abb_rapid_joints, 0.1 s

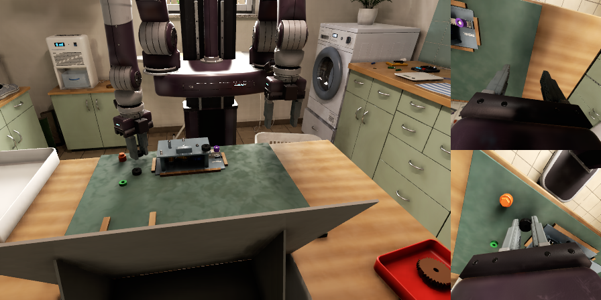R joints 18 13 48 113 1 5 -62, 305 -269 44, 1 0 -100, -68 73 0, 25. L joints -9 13 26 113 0 29 9, 381 136 148, 0 0 -100, 0 100 0, 65. Torso joints 793. Base. Camera 1026 -135 444, -86 15 -49, 17 99 1
T_ROB_R: MoveAbsJ [18.2,13.5,48.4,112.6,0.6,5.1,-61.7], vmax, fine, tool0;
T_ROB_R: g_MoveTo 24.7;
T_ROB_L: MoveAbsJ [-9.2,13.1,25.6,112.5,0.4,28.7,8.7], vmax, fine, tool0;
T_ROB_L: g_MoveTo 64.5;
Set_torso [792.5];
Set_base [0.0,0.0,0.0];

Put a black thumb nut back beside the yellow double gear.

T_ROB_R: MoveAbsJ [17.7,7.6,47.1,114.9,1.0,10.1,-86.5], vmax, fine, tool0;
T_ROB_R: g_MoveTo 0.2;
T_ROB_L: MoveAbsJ [-9.2,13.2,25.6,112.5,0.4,28.6,8.7], vmax, fine, tool0;
Set_base [0.1,0.0,0.0];
